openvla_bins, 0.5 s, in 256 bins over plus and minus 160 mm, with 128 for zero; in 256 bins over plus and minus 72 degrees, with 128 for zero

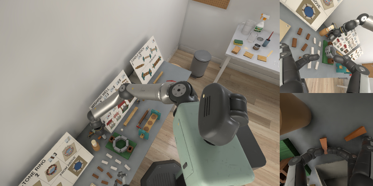R -298 332 1353, -2 59 81, -74 -55 38, 6, tips 0 -15 129, 23 96 135, 0 9 130, -23 96 134. L -136 502 1032, -50 -41 76, 35 -90 -25, 34, tips 0 27 129, 23 -100 132, 0 -25 131, -23 -100 132. Base. Camera 1295, 1 -59 -81

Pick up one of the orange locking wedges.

128 122 120 128 128 128 0 128 128 128 128 126 129 128 127 128 128 124 130 128 128 128 128 128 128 68 128 128 128 128 128 128 128 128 128 128 128 128 128 128 128
